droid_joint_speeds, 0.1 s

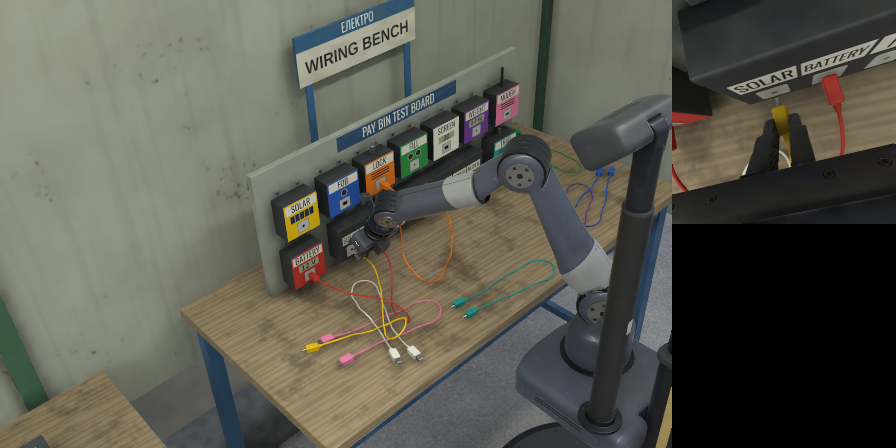R joints -30 37 77 -22 41 42, 595 250 63, 50 1 -87, 2 -100 0, 14. Torso joints 405. Base. Camera -602 1150 1242, 67 -46 -58, -62 -78 -8

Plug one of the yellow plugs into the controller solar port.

[0.03, 0.08, -0.13, 0.04, 0.03, -0.07, 1.00, 0.000, 0.000, 0.000, 0.00]
